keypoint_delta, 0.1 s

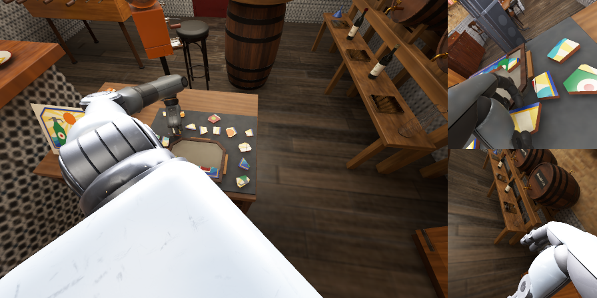R 532 166 107, 0 100 0, 73 0 68, 96, tips 17 -13 122, 29 106 123, 6 107 125, -18 107 121. L -241 658 524, 0 100 0, -22 0 98, 22, tips 17 -19 108, 26 -72 109, 6 -44 68, -13 -40 60. Base. Head 47 57. Camera 1512, 0 84 54, 100 0 0

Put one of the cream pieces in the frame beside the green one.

R500500499 L502482487507501486492501513t501493498i500507498m500500499r500500499 B500500500 E500500
